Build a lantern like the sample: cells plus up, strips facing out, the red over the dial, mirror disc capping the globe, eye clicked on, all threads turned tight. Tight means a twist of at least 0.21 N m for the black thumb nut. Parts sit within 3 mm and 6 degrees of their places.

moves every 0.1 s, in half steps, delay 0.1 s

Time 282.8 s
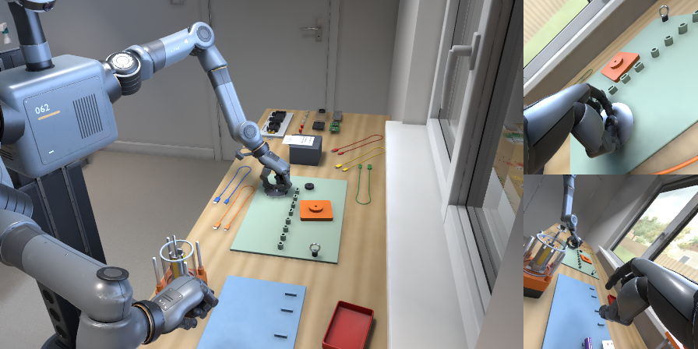C529 R469658398531587539554450568018t517523623i526570625m506544575r487540567e379613417 L511698568502600499405502531008t517472607i525439608m506456574r487460565e448583618

Lt500496499i499504499m500500497r500500497
Lm500500497r500500497
Lt500496499i499505498m500500497r500500497
Lt501495499i500506498m500500497r500500497
L498490501m500500497
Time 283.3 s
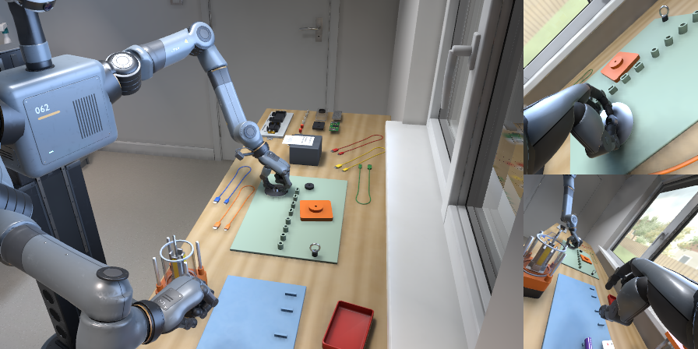C529 R469657398531587539554450568018t517523623i526570625m506544575r487540567e379613417 L511698568502600499405502531007t517471607i525439609m506456569r487460561e448583618

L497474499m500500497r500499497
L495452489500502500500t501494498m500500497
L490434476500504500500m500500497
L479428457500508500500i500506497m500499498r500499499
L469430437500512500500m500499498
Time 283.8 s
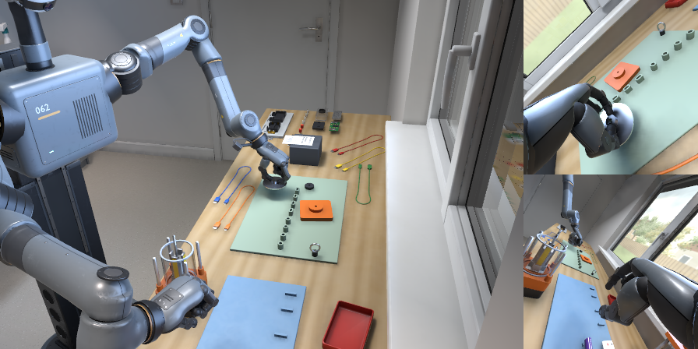C529 R469657398531587539554450568018t517523623i526570625m506544575r487540567e379613417 L510687564502600499406502533006t517471607i525440609m506456565r487459557e443579621

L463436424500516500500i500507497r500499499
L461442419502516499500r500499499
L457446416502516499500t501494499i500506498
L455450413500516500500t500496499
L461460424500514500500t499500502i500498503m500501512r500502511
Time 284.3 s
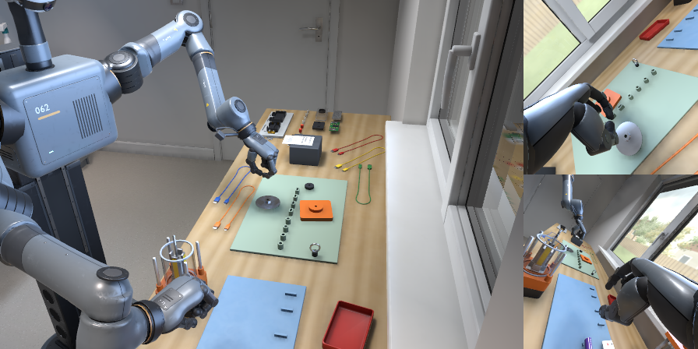C529 R469657398531587539554450568018t517523623i526570625m506544575r487540567e379613417 L498669541502600499412502548000t518464605i524448606m506455563r486457556e440576623

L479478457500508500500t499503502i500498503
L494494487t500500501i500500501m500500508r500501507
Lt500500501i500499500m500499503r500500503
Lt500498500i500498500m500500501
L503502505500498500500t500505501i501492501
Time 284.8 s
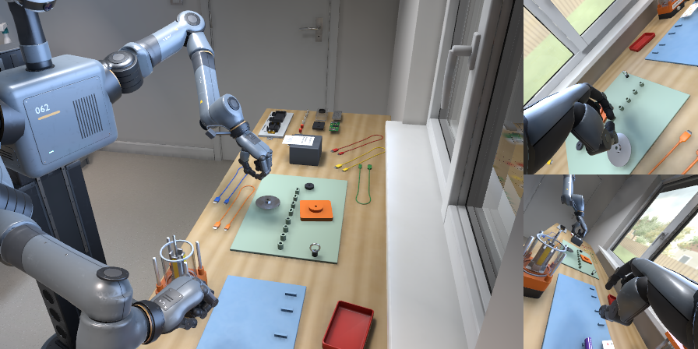C529 R469657398531587539554450568018t517523623i526570625m506544575r487540567e379613417 L495667535502600499414502551000t518464607i525446608m506456574r487459566e441576622

L508506512500494500500t500511500i501487500
L516526523500488500500t500512501i501488500
L524556540500482500500
L529578546498480501500t500503500
L529588546498480501500
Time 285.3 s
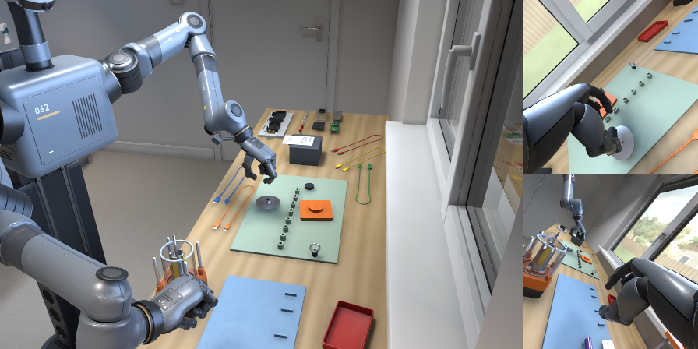C529 R469657398531587539554450568018t517523623i526570625m506544575r487540567e379613417 L499675542502600499409502541015t517476608i526432609m506456575r487460567e442577621

L522576536500484500500
L511554523500488500500
L505530511
hold
hold
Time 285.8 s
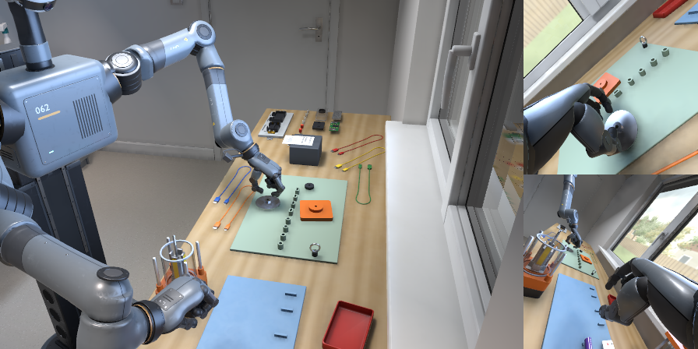C529 R469658398531587539554450568018t517523623i526570625m506544575r487540567e379613417 L503690549502600499405502531015t518476608i526432609m506456575r487460567e449583617

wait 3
L498500501
L499504503
L501506502
L501504502
L501504502
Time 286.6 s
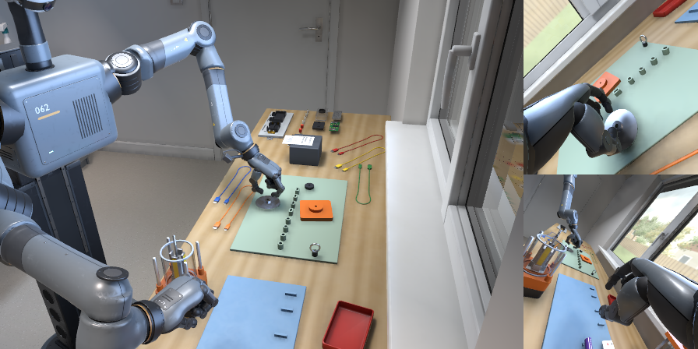C529 R469657398531587539554450568018t517523623i526570625m506544575r487540567e379613417 L503691549502600499405502531015t518476608i526432609m506456575r487460567e449583617

L501508502
L501510502
L499510503
L499510503
L499510503
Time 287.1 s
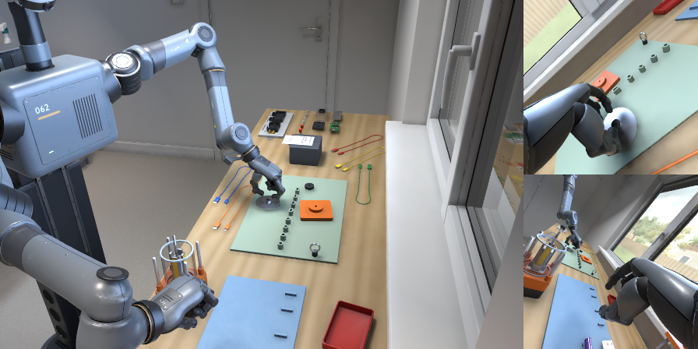C529 R469657398531587539554450568018t517523623i526570625m506544575r487540567e379613417 L504693549502600499405502531015t518476608i526432609m506456575r487460567e450584617

L501510502
L500510500
L500510500
L500510500
L500510500
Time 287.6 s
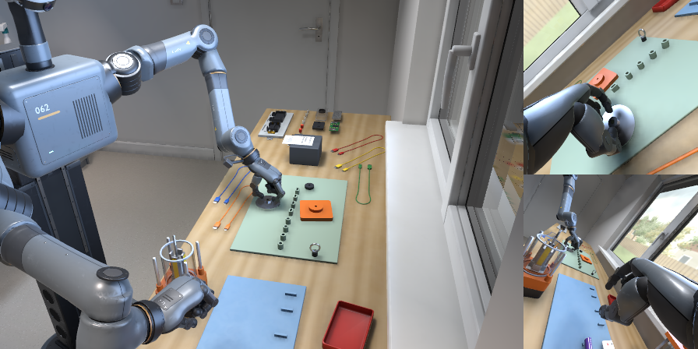C529 R469657398531587539554450568018t517523623i526570625m506544575r487540567e379613417 L504696550502600499405502531015t518476608i526432609m506456575r487460567e451586616

L500510500
L500508500
L498506501
L498506501
L501506502
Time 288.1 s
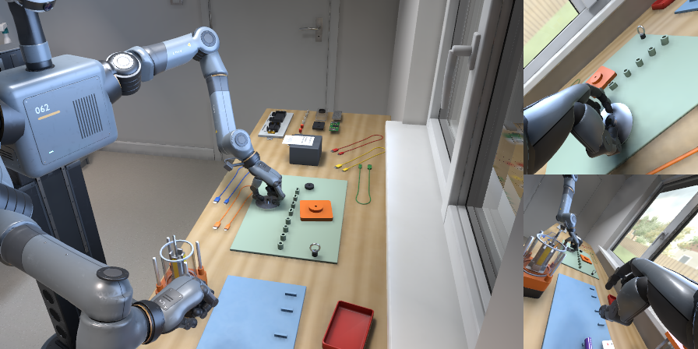C529 R469657398531587539554450568018t517523623i526570625m506544575r487540567e379613417 L504698550502600499405502531015t518476608i526432609m506456575r487460567e452587615

L500500500
hold
L500500500
hold
hold
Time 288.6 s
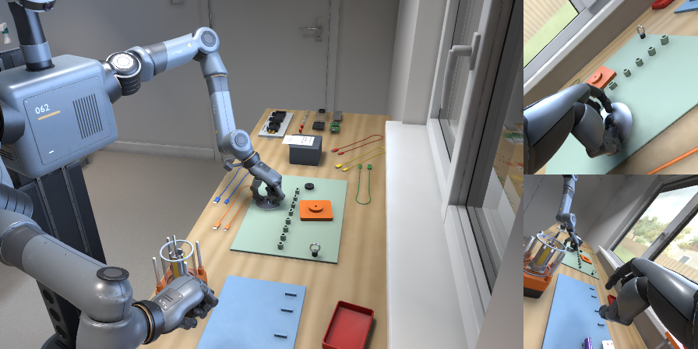C529 R469657398531587539554450568018t517523623i526570625m506544575r487540567e379613417 L504698550502600499405502531015t518476607i526432609m506456575r487460567e452587615

hold
Lt500497500i500502500
Lt500495500i500505500
hold
Li500505500
Li500505500
Lt500504500
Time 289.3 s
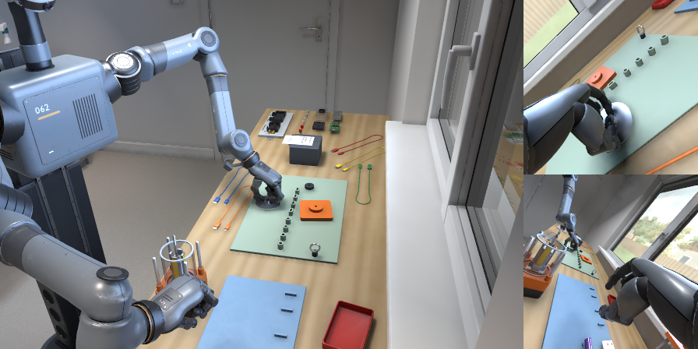C529 R469657398531587539554450568018t517523623i526570625m506544575r487540567e379613417 L504698550502600499405502531008t518471607i525437609m506456575r487460567e452587615

Lt500500499i500502499m500500499r500500499
Lt501495498i500504497m500500497r500500497
Lt501491497i500506496
Lm500500497r500500497
Lt500491498i499508497m500500497r500500497
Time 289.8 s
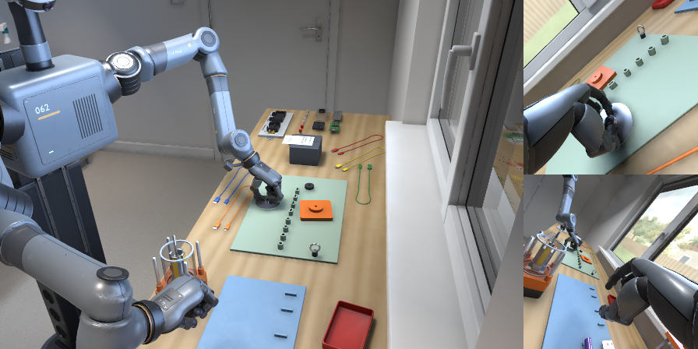C529 R469657398531587539554450568018t517523623i526570625m506544575r487540567e379613417 L504698550502600499405502531007t518471607i525439608m506456572r487460564e452587615

Lt501493498i500507497m500500497r500500497
Lt501496499i500504498m500500497r500500497
Lt501497499i500503499m500500497r500500497
Lm500500497
Lm500500497r500499498
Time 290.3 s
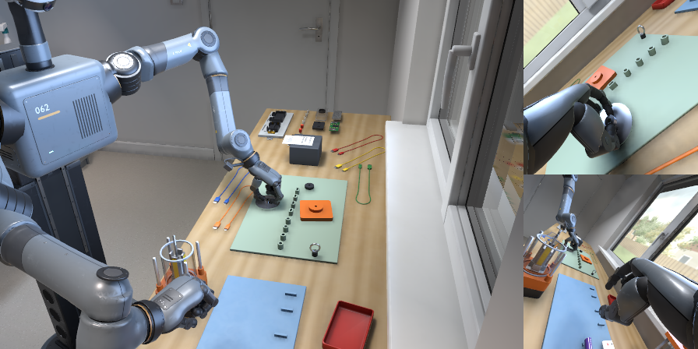C529 R469657398531587539554450568018t517523623i526570625m506544575r487540567e379613417 L504698550502600498405502531007t517471607i525439609m506456568r487459560e452587615

Lr500499498
hold
hold
L500492500
L500484500
L499468498t501496499i500505498m500499499r500499500
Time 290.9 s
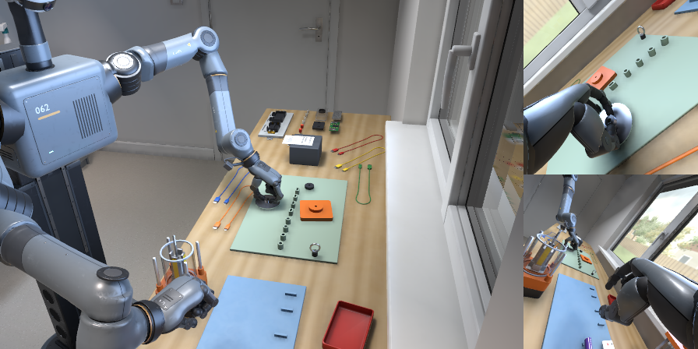C529 R469658398531587539554450568018t517523623i526570625m506544575r487540567e379613417 L504697550502600498405502531007t517471607i525439609m506456565r487458557e451587615

L497454493
L490442478502504499500m500499499r500499499
L483436464502508499500t501495499i500505498
L476436451500512500500m500500499
L472440442500512500500i500506497
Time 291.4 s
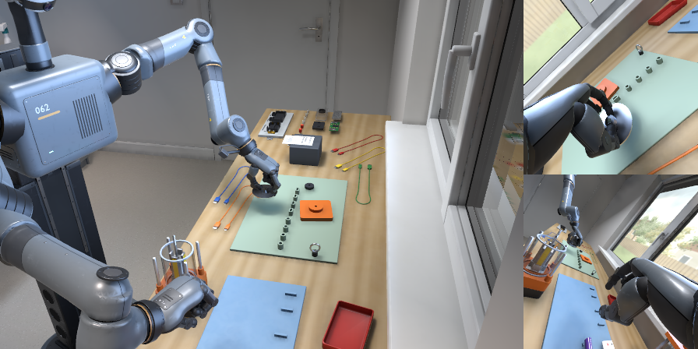C529 R469657398531587539554450568018t517523623i526570625m506544575r487540567e379613417 L501683544502600499406502535007t517471607i525439609m506455564r486457557e447581618

L468446438500514500500
L467450436500514500500t501495498
L468452433500514500500
L465456433500516500500t501494498
L464460431500516500500i499507496
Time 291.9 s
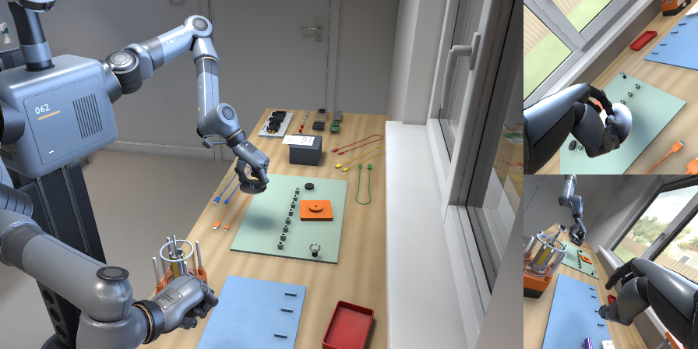C529 R469657398531587539554450568018t517523623i526570625m506544575r487540567e379613417 L492669527502600499412502547007t517470607i525439609m506455563r486457557e448579617

L463460429500516500500t501494498e526494472
L463462429500516500500e529492464
L465464428500516500500
L463466429500516500500t501493498i499508496
L463468429498516501500t502493498
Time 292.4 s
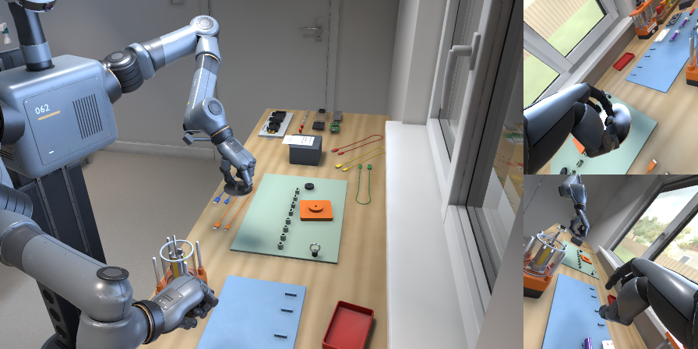C529 R469657398531587539554450568018t517523623i526570625m506544575r487540567e379613417 L482659508502600499420502559007t517470607i525439609m506455563r486457557e455578609

L462468427498516501500
L462470427500516500500
L462472427500516500500
L462474425500516500500e528488433
L462474425500516500500
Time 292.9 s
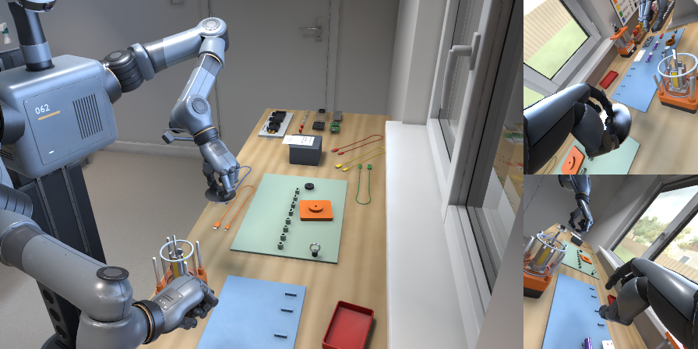C529 R469658398531587539554450568018t517523623i526570625m506544575r487540567e379613417 L472651488501600498429502571007t517470607i525439609m506455563r486457557e463577596

L462476425500516500500
L462478425498518501500
L462480425497518499500e512490429
L461482424499516498500
L461486424500516500500
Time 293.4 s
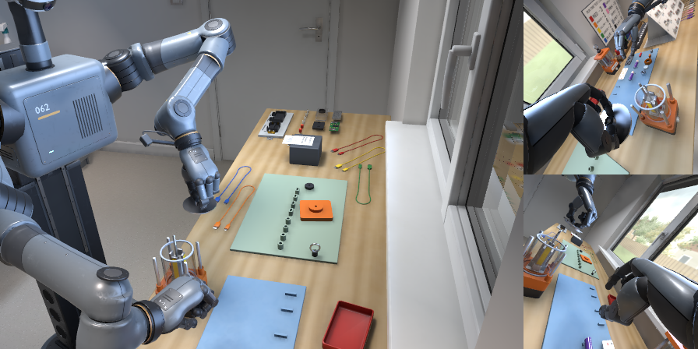C529 R469657398531587539554450568018t517523623i526570625m506544575r487540567e379613417 L461646468501600498441502581007t517470607i525439609m506455563r486457557e469574577

L459492424500516500500
L463500429498516501500t502492497i499509495
L469508441498514501500t502491497i499510495e497508439
L478518459498510501500e496508455
L487518477497506499500
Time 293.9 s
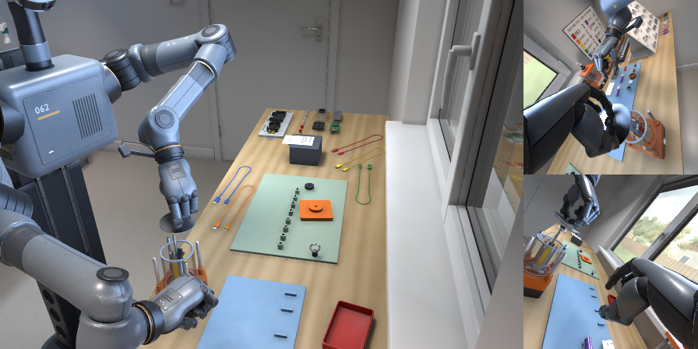C529 R469658398531587539554450568018t517523623i526570625m506544575r487540567e379613417 L452646450500600498453502588007t517470607i525440609m506455563r486457557e469575557

L494516492i499510494
L499508498
L500502500500500500500
L500500500
hold
hold
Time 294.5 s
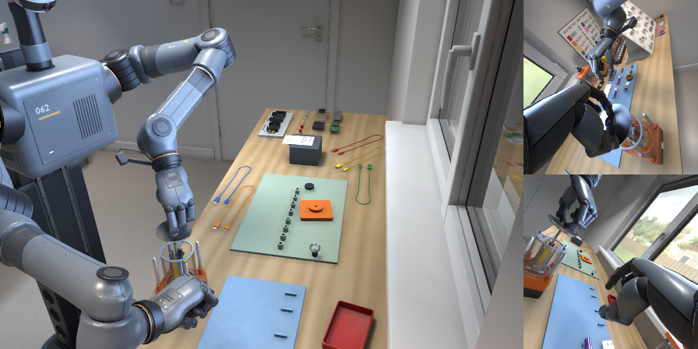C529 R469657398531587539554450568018t517523623i526570625m506544575r487540567e379613417 L451648447501600498455502589007t517470608i525440609m506455563r486457557e469577554

hold
L500500500499500498500
L497500499497500495500
L496500495497500490500
L496498495497500490500
L496500497498500492500
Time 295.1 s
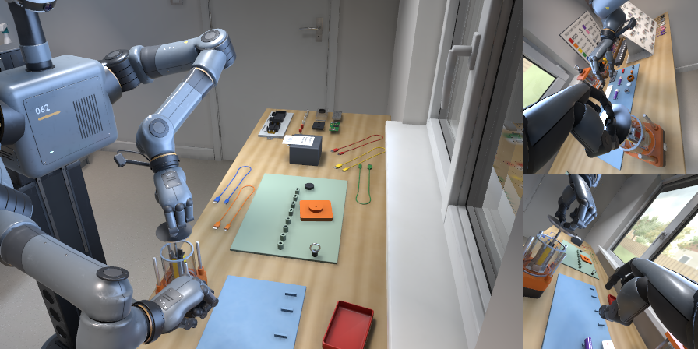C529 R469657398531587539554450568018t517523623i526570625m506544575r487540567e379613417 L450649447504600496455505589007t517470608i525440609m506455563r486457557e469577553

L497506499
L500512500
L501512502
L501512502
L500510500
